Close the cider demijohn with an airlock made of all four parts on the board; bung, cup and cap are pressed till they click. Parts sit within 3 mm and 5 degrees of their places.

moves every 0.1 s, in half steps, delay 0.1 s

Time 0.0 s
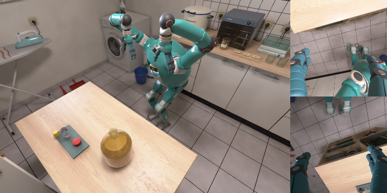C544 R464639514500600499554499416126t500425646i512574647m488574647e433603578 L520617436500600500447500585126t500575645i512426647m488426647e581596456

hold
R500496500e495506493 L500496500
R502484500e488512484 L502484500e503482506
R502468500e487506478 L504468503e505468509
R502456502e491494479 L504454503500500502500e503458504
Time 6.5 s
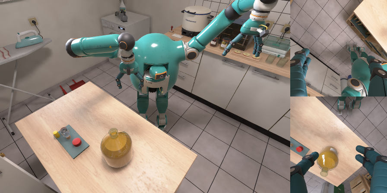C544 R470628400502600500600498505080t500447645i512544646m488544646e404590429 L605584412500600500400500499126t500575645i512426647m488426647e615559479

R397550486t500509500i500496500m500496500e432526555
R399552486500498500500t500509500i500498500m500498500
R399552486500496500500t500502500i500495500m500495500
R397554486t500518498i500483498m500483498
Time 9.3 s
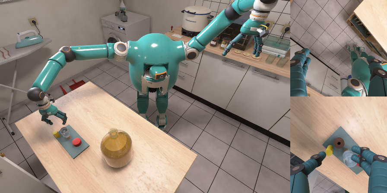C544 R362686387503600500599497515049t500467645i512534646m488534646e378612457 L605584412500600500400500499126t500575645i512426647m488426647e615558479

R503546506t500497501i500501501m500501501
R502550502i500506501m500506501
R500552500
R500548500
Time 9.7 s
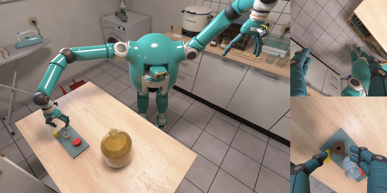C544 R363696387502600500599498516052t500465645i512534647m488534647e378616456 L605584412500600500400500499126t500575645i512426647m488426647e615558479

R500542500
R500534498
R501524496
R500512498
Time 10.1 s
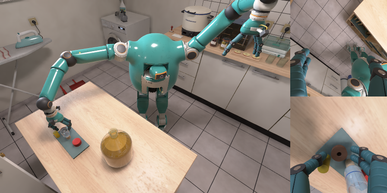C544 R363704387502600500599498516053t500465646i512535647m488535647e378619454 L605584412500600499400500499126t500575645i512426647m488426647e615558479

hold
R500500500
hold
Rt500504500i500496500m500496500
Rt500512500i500488500m500488500
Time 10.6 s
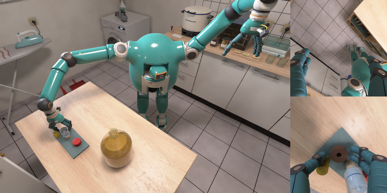C544 R363704387502600500599498516052t500465646i512534647m488534647e378620454 L605584412500600499400500499126t500575645i512426647m488426647e615558479

Rt500512500i500488500m500488500
Rt500512500i500488500m500488500
Rt500503499i500498499m500498499
Rt500513495i500492497m500490497
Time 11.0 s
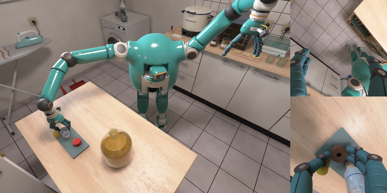C544 R363704387502600500599498516033t500475646i512524647m488525647e378620454 L605584412500600499400500499126t500575645i512426647m488426647e615558479

Rt500524490i500484494m500482494
Rt500520492i500486495m500485495
Rt500520492i500484495m500483494
Rt500519493
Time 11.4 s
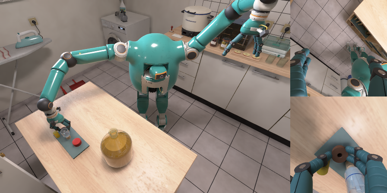C544 R363704387502600500599498516028t500478644i512523646m488524646e378620454 L605584412500600500400500499126t500575645i512426647m488426647e615558479

R500496500m500483495
R500484500
R500468500
R500456500
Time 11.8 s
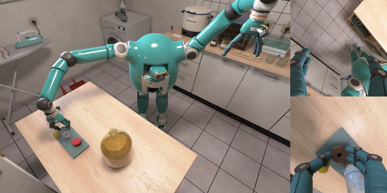C544 R363701387502600500599498516028t500478645i512522646m488523646e378618455 L605584412500600500400500499126t500575645i512426647m488426647e615558479

R500450498e499476504
R503436496e501468508
R511422493
R530410488500502500500
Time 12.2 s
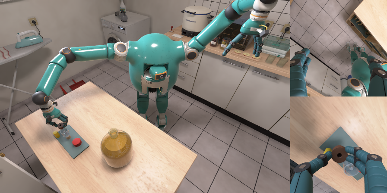C544 R364687386502600500599498516028t500478645i512522646m488523646e378612457 L605584412500600500400500499126t500575645i512426647m488426647e615559479

R551408481502504498500
R566412473502508500500
R577420468500510500500
R585428467500512500500
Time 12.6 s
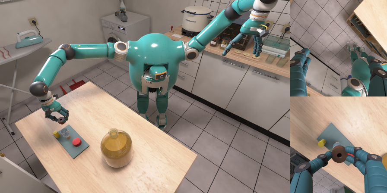C544 R377669381502600500599498511028t500478645i512522646m488523646e380607455 L605584412500600500400500499126t500575645i512426647m488426647e615559479

R589434468500514500500
R594440464500514500500
R594444462500512498500e528484453
R598448463500512498500
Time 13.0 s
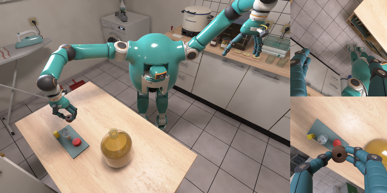C544 R399654373503600500600497500028t500478645i512522646m488523646e384605447 L605584412500600500400500499126t500575645i512426647m488426647e615559479

R598452463500512500500
R600458463500512500500
R600458463500512500500
R602460463500512500500
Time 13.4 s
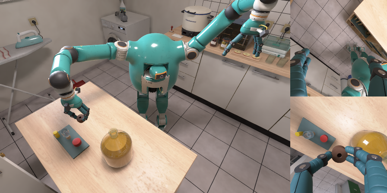C544 R418645366503600500600497492028t500478645i512522646m488523646e393602435 L605584412500600500400500499126t500575645i512426647m488426647e615558479

R604464461500512500500e562482444
R604468461500514498500
R602472461500514498500
R596480464500510500500
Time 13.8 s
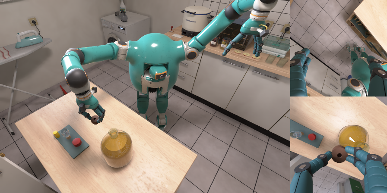C544 R440638358504600500598496482028t500478645i512522646m488523646e408599422 L605584412500600499400500499126t500575645i512426647m488426647e615558479

R585484469498508500500
R566490477
R545496484
R523500491
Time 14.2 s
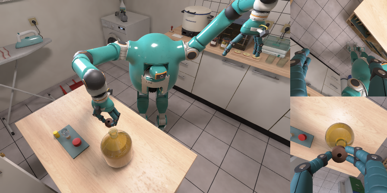C544 R454636352504600499598496478028t500478645i512522646m488523646e419599416 L605584412500600500400500499126t500575645i512426647m488426647e615558479

hold
hold
hold
R498512502500500502500
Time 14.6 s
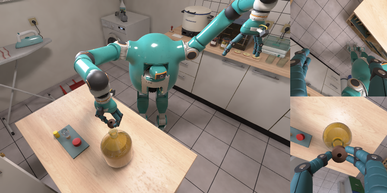C544 R455636352504600499598496479028t500478645i512522646m488523646e420599415 L605584412500600499400500499126t500575645i512426647m488426647e615558479

R496526501
R496536501e488510502
R496538501
R498534502500500502500
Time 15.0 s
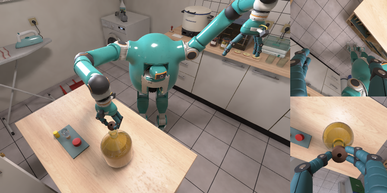C544 R455643352503600499598497479028t500478645i512522646m488523646e418601416 L605584412500600500400500499126t500575645i512426647m488426647e615558479

R500530502
R500526500
R500522500
R500518500
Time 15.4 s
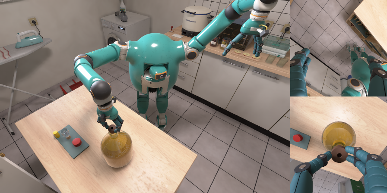C544 R455649352502600499598498478029t500477645i512522646m488524646e417604415 L605584412500600499400500499126t500575645i512426647m488426647e615558479

R500518500
R498520502
R498522502i500485496m500482494
R498520502t500523491i500483495m500480493
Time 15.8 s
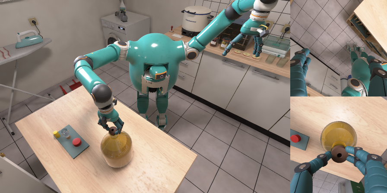C544 R455652352502600499598498479030t500477645i512523646m488524646e416605416 L605584412500600500400500499126t500575645i512426647m488426647e615558479

R498524502t500525489i500481494m500478492
R498530502t500528487i500479493m500476491
R498536502i500478492m500477492
hold
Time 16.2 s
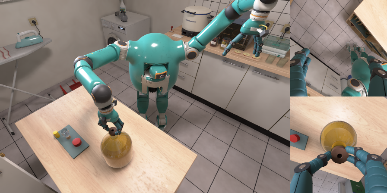C544 R455653352503600497598497478029t500477645i512522645m488524645e416606416 L606585412500600500400500499126t500575645i512426647m488426647e615558479

hold
R497520504
R497506504
R497500504
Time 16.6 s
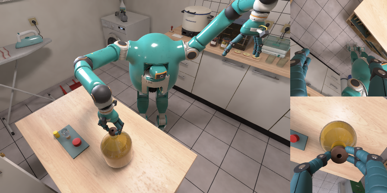C544 R455652352503600498598497478029t500477645i512522645m488524645e416606415 L606585412500600500400500499126t500575645i512426647m488426647e615559479

R497496504
R497496504
hold
hold
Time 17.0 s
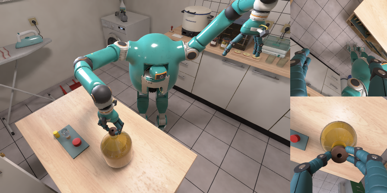C544 R455652352502600499598497479030t500477645i512523646m488524646e416606415 L605584412500600499400500499126t500575645i512426647m488426647e615559479

hold
R497496504t500522492i500483495m500482495
R497492504t500508498i500494499m500494499
R497482504t500499500i500501500m500501500
R496468503t500498500i500502500m500502500
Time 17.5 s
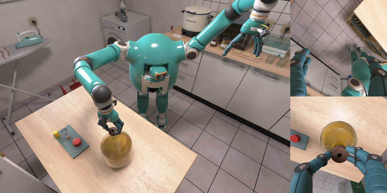C544 R455651352502600499598498478032t500476645i512525647m488527647e416605415 L605584412500600499400500499126t500575645i512426647m488426647e615558479

R483454506t500496499i500502499m500502499e499472508
R464456511t500493500i500506500m500505500
R437474518t500485500i500514500m500514500
R414496523t500486500i500514500
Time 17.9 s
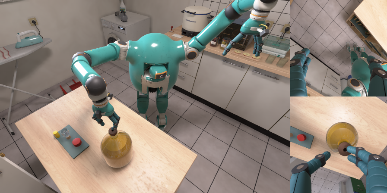C544 R447643355502600499598498478045t500469645i512530646m488532646e412601419 L606584412500600499400500499126t500575645i512426647m488426647e615558479

R402514527t500489500
R401526529
R403536529
R405542528e447510547
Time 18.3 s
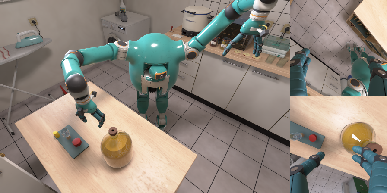C544 R426648361502600499598498478065t500458645i512540646m488540646e398604429 L605584412500600499400500499126t500575645i512426647m488426647e615558479

R406546526e453508546
R408548526502500498500
R407550528
R407550528500500500500
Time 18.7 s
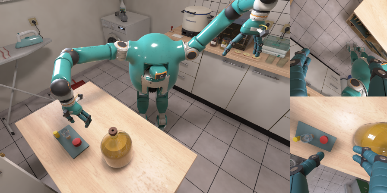C544 R406658367503600500598497478065t500458645i512540646m488541646e389606438 L605584412500600499400500499126t500575645i512426647m488426647e615558479

R410554526
R412556527
R414556525
R416556525
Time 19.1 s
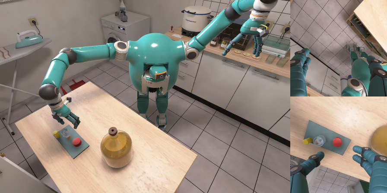C544 R387669372502600499598498479065t500458645i512540646m488541646e383610446 L605584412500600499400500499126t500575645i512426647m488426647e615558479

R426552522e487510518
R439544518500500500500e492506511
R456534512
R470524510
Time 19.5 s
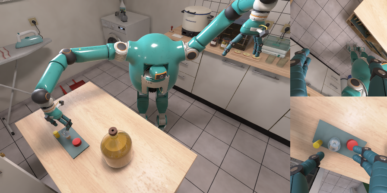C544 R374679376503600499598497479065t500458645i512540646m488541646e381612449 L605584412500600499400500499126t500575645i512426647m488426647e615559479

R485516506
hold
R500500500
hold
R500502500t500505500i500496500m500496500
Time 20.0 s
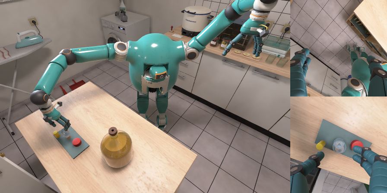C544 R372681377502600499598497479065t500458645i512540646m488541646e381613449 L605584412500600499400500499126t500575645i512426647m488426647e615559479

R502512500i500497500m500497500
R504524501t500514498i500489499m500489499
R504536501t500503500i500497500m500497500
R502542500t500513498i500489499m500489499
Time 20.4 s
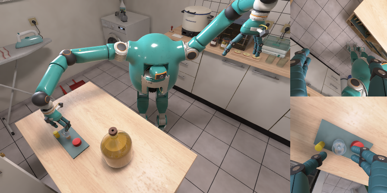C544 R372685377502600499598498479048t500468644i512533646m488533646e381614449 L605584412500600500400500499126t500575645i512426647m488426647e615559479

R500544502t500495501i500503501m500502501
R500538500t500495501i500503501
R500530500
R500522500
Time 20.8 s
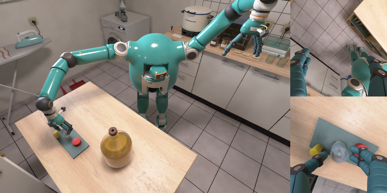C544 R372693377502600499598497479053t500465645i512534647m488534647e381618448 L605584412500600499400500499126t500575645i512426647m488426647e615559479

hold
R500504500
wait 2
Rt500508500i500492500m500491500
Rt500512500i500488500m500488500
